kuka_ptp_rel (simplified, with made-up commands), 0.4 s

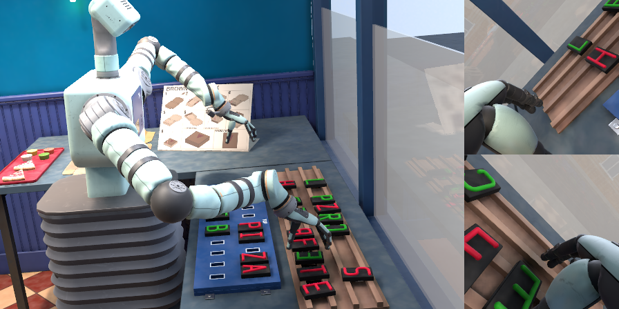R joints 39 55 -51 99 49 -71 81, 520 -263 57, 1 0 -100, 100 -8 0, 81, tips 13 -9 104, 18 88 105, 4 88 105. L joints 31 109 -59 126 52 -33 74, 377 420 158, 1 0 -100, -100 0 -1, 81, tips 13 9 104, 18 -87 105, 3 -89 105. Torso joints 308. Base. Camera 349 -1604 743, 0 95 -30, 100 -2 -8

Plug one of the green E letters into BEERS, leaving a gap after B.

R: PTP_REL {A1 -0.47, A2 -1.71, A3 -0.85, A4 -2.48, A5 -1.71, A6 1.25, A7 -0.73}
